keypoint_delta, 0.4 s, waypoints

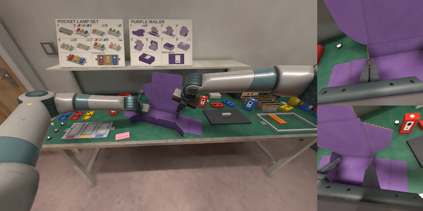R 124 397 528, -8 87 49, 91 26 -33, 0. L -75 473 634, 28 66 70, 93 0 -37, 2. Base. Camera 493, 0 57 82, 100 0 0

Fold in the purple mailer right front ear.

R497485403480513465489515462 L501515502493507496502507493 B500500500
